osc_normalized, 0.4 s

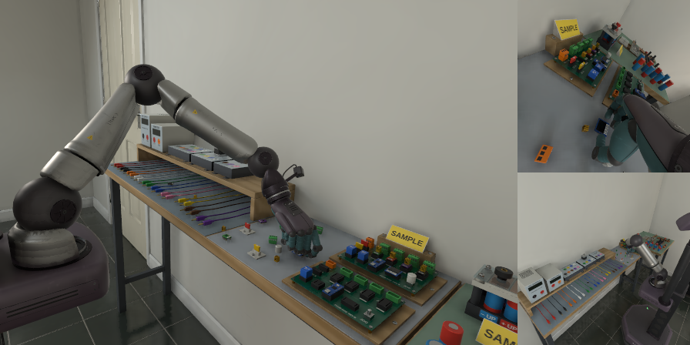R 516 -281 6, 8 1 -100, 1 -100 -1, 19, tips 17 23 107, 17 71 108, 6 43 73, -10 40 65, -22 39 57. Base. Camera -24 -720 375, 65 72 -24, 75 -66 6

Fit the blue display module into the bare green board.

[-0.007, -0.001, 0.017, 0.000, 0.055, 0.002, 0.60, 0.000, 0.000, 0.000, 0.000, 0.000, 0.000, 0.000, 0.000, 0.000, 0.000, 0.001, 0.006, 0.004, -0.001, 0.008, 0.000, 0.000, 0.000]
